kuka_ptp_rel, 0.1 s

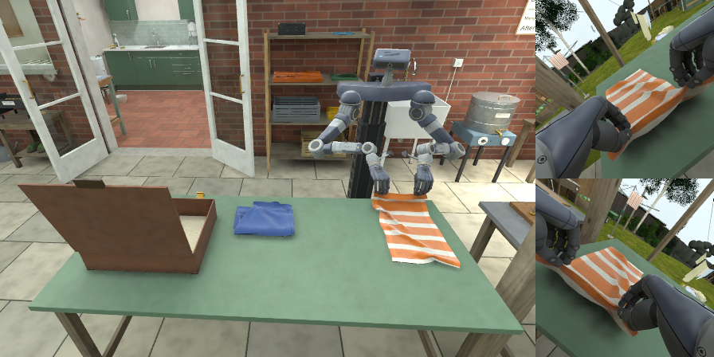R joints 46 54 -88 107 20 -63 55, 533 -82 892, 22 16 -96, 96 14 24, 0, tips 16 44 122, 20 58 126, 4 54 125, -12 51 122, -27 52 110. L joints 45 51 -85 106 21 -64 50, 535 79 892, 21 -16 -97, -96 16 -23, 0, tips 16 -44 122, 19 -59 126, 4 -57 126, -13 -51 121, -28 -53 109. Torso joints 549. Base. Camera 1811 -606 1744, -85 -5 -52, -5 100 -2

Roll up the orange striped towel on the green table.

R: PTP_REL {A1 1.10, A2 -1.25, A3 -1.49, A4 1.01, A5 -1.59, A6 -0.23, A7 0.26}
L: PTP_REL {A1 1.25, A2 -1.29, A3 -1.41, A4 1.00, A5 -1.09, A6 -0.28, A7 0.08}
